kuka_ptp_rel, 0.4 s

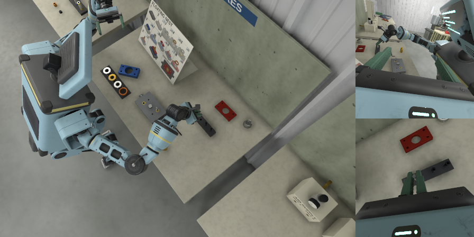R joints 109 67 -64 93 -115 70 33, 647 -464 104, 64 -7 -76, -12 -99 -1, 8. L joints 100 27 -23 95 -50 79 -30, 466 88 355, -28 -96 -7, -96 28 3, 110. Torso joints 338. Base. Camera 314 -874 1390, 16 33 -93, 85 -53 -4

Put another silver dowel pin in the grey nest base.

R: PTP_REL {A1 -2.04, A2 5.53, A3 2.57, A4 12.16, A5 9.28, A6 -2.44, A7 -8.65}
R: GRIP(0.0)
